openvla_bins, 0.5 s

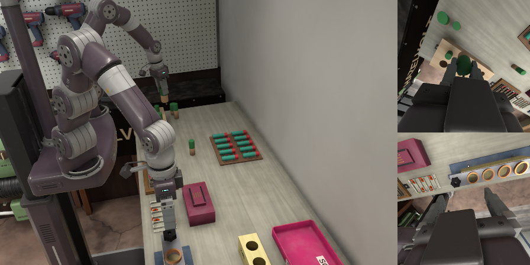R -80 202 875, 6 85 52, 18 50 -85, 94. L -170 -201 1605, 16 80 58, 59 40 -71, 33. Base. Camera 843, -6 -85 -52

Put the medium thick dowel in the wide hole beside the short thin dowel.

128 128 128 128 128 128 255 56 154 159 124 73 93 0 128 128 128
